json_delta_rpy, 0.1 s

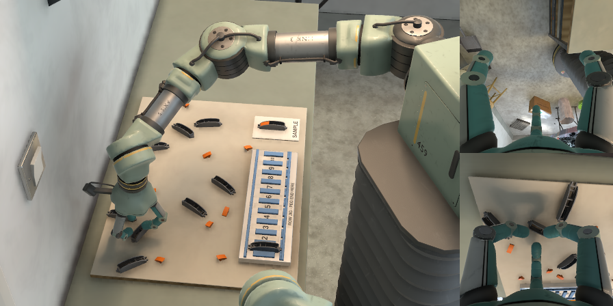R 614 -273 869, 5 -7 -100, -78 -62 0, 26, tips 0 -21 133, 18 11 132, -18 10 132. L 523 293 1105, 0 0 -100, 0 -100 0, 142, tips 0 82 147, 71 -41 147, -71 -41 147. Base. Camera 722 750 2113, -21 -67 -71, -95 31 -1

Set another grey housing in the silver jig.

{"right": {"position": {"x": -0.3, "y": -0.1, "z": 0.2}, "grip": 0.19}, "left": {"position": {"x": -0.4, "y": 0.1, "z": 0.2}}}
